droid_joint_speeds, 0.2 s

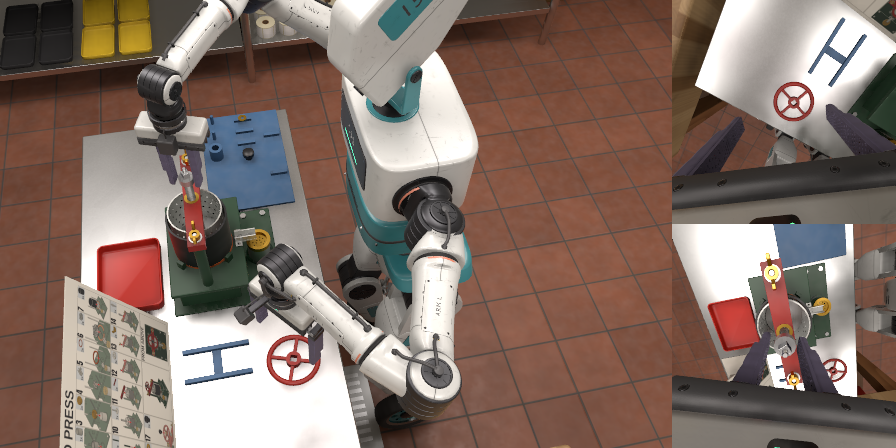R joints 130 8 -119 73 134 -85 162, 488 -38 323, -1 0 -100, -94 35 1, 42. L joints 104 74 -92 128 100 -96 -87, 340 300 205, 0 0 -100, 62 -79 0, 128. Torso joints 388. Base. Camera 387 879 1409, -13 -56 -82, -98 22 1

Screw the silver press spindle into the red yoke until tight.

[-0.09, 0.03, 0.17, -0.03, -0.15, -0.10, -1.10, 0.67, 0.01, 0.00, 0.00, 0.00, 0.01, -0.01, 0.00, 0.00, -0.003, 0.000, 0.000, 0.00]
